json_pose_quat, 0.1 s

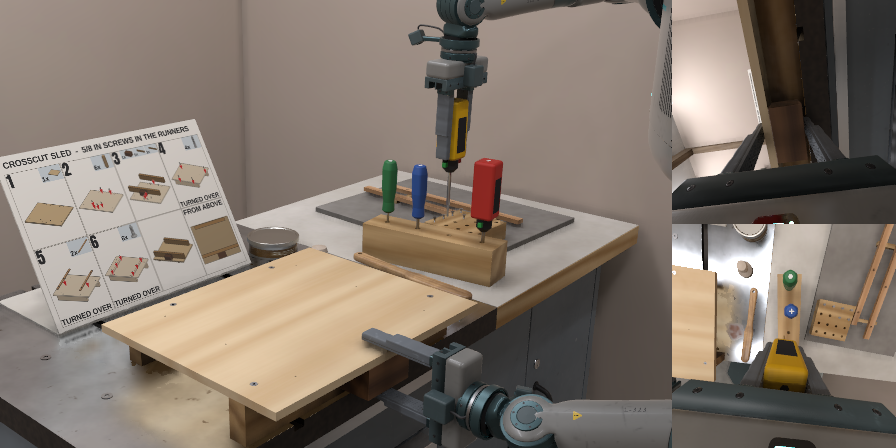R 396 -500 239, 2 -1 -100, -51 -86 0, 42. L 463 -29 44, 85 -53 0, 0 0 -100, 70. Base. Camera 310 1064 624, 18 -93 -32, -98 -19 1
{"right": {"position": [0.396, -0.500, 0.239], "rotation": [0.002, 0.965, -0.264, 0.012], "gripper": 0.042}, "left": {"position": [0.463, -0.029, 0.044], "rotation": [0.344, -0.344, 0.618, -0.617], "gripper": 0.070}, "base": [0.000, 0.000, 0.000]}

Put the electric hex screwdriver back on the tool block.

{"right": {"position": [0.387, -0.513, 0.221], "rotation": [0.002, 0.966, -0.259, 0.013], "gripper": 0.032}, "left": {"position": [0.464, -0.029, 0.043]}}
